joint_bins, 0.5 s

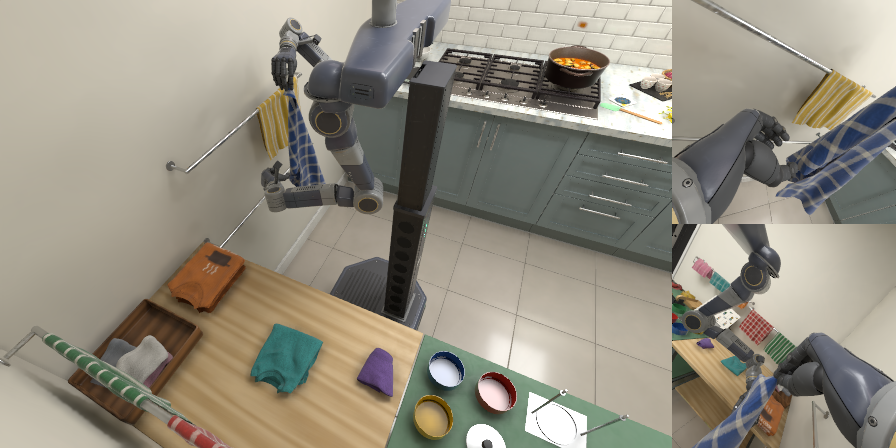R joints 16 46 -19 91 104 -111 -49, 382 -41 1343, -22 53 -82, -30 76 58, 0, tips 11 43 124, 21 47 124, 3 51 127, -13 47 122, -28 49 109. L joints 17 -15 4 96 73 -69 -18, 386 96 1060, 1 -90 -43, -100 -1 0, 35, tips 15 -22 124, 21 -72 125, 4 -72 125, -13 -73 122, -27 -75 109. Torso joints 828. Base. Camera -296 891 1899, 33 -57 -75, -89 -44 -6

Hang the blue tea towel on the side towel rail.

128 128 128 128 128 128 128 0 128 128 128 128 128 128 128 128 128 128 128 128 128 128 128 126 118 121 131 130 139 124 93 128 128 128 128 128 128 128 128 128 128 128 128 128 128 128 128 128 128 128
